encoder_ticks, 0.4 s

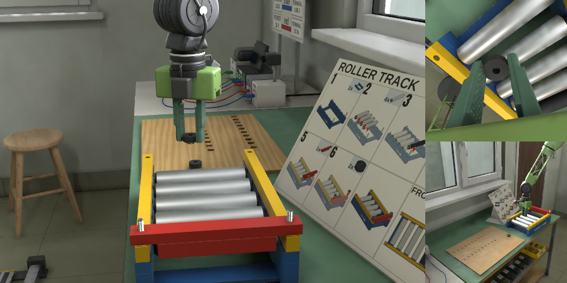R joints -7 43 111 0 25 -37, 802 94 135, 0 0 -100, 70 -72 0, 28. Torso joints 699. Base. Camera 427 -699 434, 44 84 -32, 88 -47 -2
1966,2539,3313,2052,2337,1624,28,699,0,0,2048

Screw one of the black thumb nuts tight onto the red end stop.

2044,2532,3316,2048,2344,1191,0,699,0,0,2048
